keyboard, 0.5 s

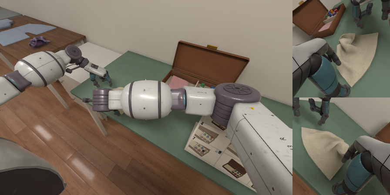R -145 580 427, 2 100 4, 30 -5 95, 44, tips 21 14 153, 22 102 154, 9 55 93. L -289 579 614, 6 100 0, -100 6 -2, 42, tips 21 -15 153, 22 -101 154, 9 -54 93. Base. Head 22 49. Camera 651, 0 76 65, 100 0 0

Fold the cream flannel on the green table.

R> a15 f42 w17 e2 x1 L> d11 f42 s14 e2
